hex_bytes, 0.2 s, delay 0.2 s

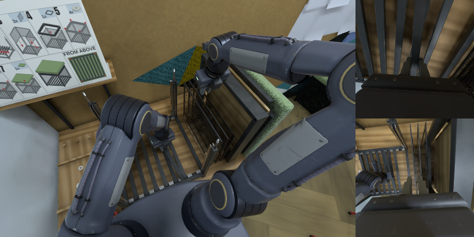R 108 465 464, -8 97 24, 93 -2 38, 16. L -69 791 369, 3 100 -6, 87 1 50, 20. Base. Camera 881, 0 82 58, 100 0 0

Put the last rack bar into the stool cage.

800800800800800800DB880399381680D7F88A8EA3800800800
